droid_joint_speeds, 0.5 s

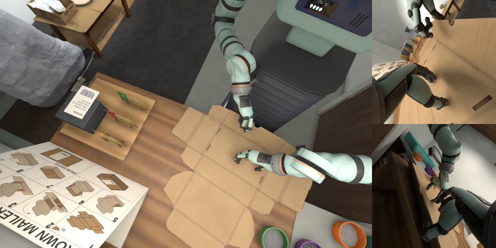R joints -2 18 -34 128 26 -62 12, 348 -42 44, 32 15 -93, 67 66 34, 31, tips 15 9 91, 13 68 91, 5 37 62. L joints 48 41 -61 98 76 -52 -17, 450 51 16, 23 0 -97, -9 100 -2, 52, tips 13 -7 105, 17 -71 105, 4 -72 105. Torso joints 262. Base. Camera 633 -72 662, -27 -20 -94, -56 83 -2

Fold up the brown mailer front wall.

[0.42, -0.04, 0.15, -0.35, 0.27, -0.08, 0.01, 0.65, -0.005, 0.003, -0.003, 0.000, 0.000, 0.000, 0.000, 0.000, 0.000, 0.00, 0.00, 0.00, 0.00, 0.00, 0.00, 0.00, 0.34, 0.000, 0.000, 0.000, 0.000, 0.000, 0.000, 0.000, 0.000, 0.000, 0.000, 0.000, 0.000, 0.000]
